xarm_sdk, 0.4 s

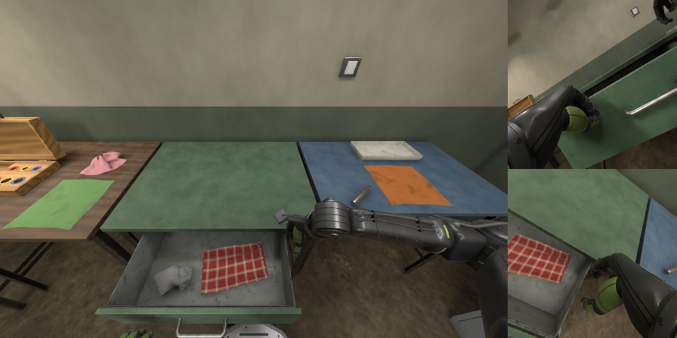R 352 -121 885, -28 14 -95, 96 -1 -28, 48, tips 15 15 124, 24 78 126, 6 78 125, -10 40 66, -21 39 60. L 148 292 760, 69 -14 -71, -72 0 -70, 0, tips 15 -41 125, 21 -53 126, 4 -51 125, -12 -55 122, -28 -57 109. Base. Head 0 41. Camera 104 1 1412, 76 0 -66, 0 -100 0
right.set_servo_cartesian([351.8, -121.0, 884.9, -163.4, -7.8, 87.1])
right.set_gripper_position(426)
right.move_thumb(14.6, 15.1, 124.4)
right.move_index(23.5, 78.1, 125.8)
right.move_middle(6.2, 78.4, 125.4)
right.move_ring(-9.8, 40.3, 65.9)
right.move_little(-21.2, 38.9, 59.6)
left.set_servo_cartesian([147.6, 292.1, 759.7, -135.6, -5.8, -95.7])
left.set_gripper_position(0)
left.move_thumb(15.4, -40.9, 124.9)
left.move_index(20.7, -53.1, 125.8)
left.move_middle(3.8, -51.0, 125.5)
left.move_ring(-12.4, -55.0, 121.9)
left.move_little(-27.8, -56.9, 109.2)
base.move(0.0, 0.0, 0.0)
head.move(0.0, 41.0)

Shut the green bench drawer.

right.set_servo_cartesian([351.7, -120.9, 884.9, -163.4, -7.9, 87.1])
right.move_thumb(14.0, 14.5, 124.2)
right.move_index(23.5, 78.0, 125.8)
right.move_middle(6.3, 78.6, 125.3)
right.move_ring(-9.8, 40.3, 65.8)
right.move_little(-20.9, 38.9, 59.6)
left.set_servo_cartesian([178.9, 291.8, 734.5, -135.2, -5.8, -95.8])
left.move_thumb(15.7, -52.5, 120.3)
left.move_index(20.9, -46.7, 123.0)
left.move_middle(4.3, -47.4, 123.7)
left.move_ring(-12.3, -50.6, 121.8)
left.move_little(-27.6, -53.1, 109.2)
base.move(-0.1, 0.0, 0.0)
